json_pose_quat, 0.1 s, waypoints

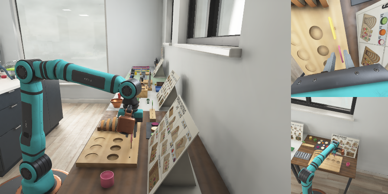R 554 -385 94, 0 0 -100, 93 -36 0, 26. Base. Camera 318 -1196 520, 34 90 -27, 94 -35 1
{"arm": {"position": [0.554, -0.385, 0.094], "rotation": [0.001, -0.825, -0.564, 0.002], "gripper": 0.026}, "base": [0.000, 0.000, 0.000]}

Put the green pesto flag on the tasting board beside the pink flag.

{"arm": {"position": [0.570, -0.359, 0.128], "rotation": [0.001, -0.828, -0.561, 0.000]}, "base": [0.000, 0.001, 0.000]}
